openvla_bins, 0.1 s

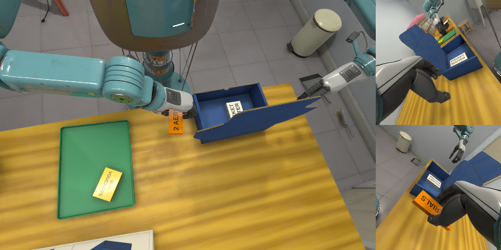R -33 -35 542, -10 31 95, 99 -2 11, 35, tips 15 19 124, 21 69 125, 4 69 125. L 383 -91 597, -26 40 88, 80 -43 42, 52, tips 15 -13 124, 21 -80 125, 4 -80 126. Base. Camera 1449, 12 -32 -94

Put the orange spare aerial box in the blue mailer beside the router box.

147 125 132 128 127 127 55 128 128 128 128 128 128 128 128 128 128 128 128 128 128 128 137 128 128 128 128 128 128 128 128 128 128 128 128
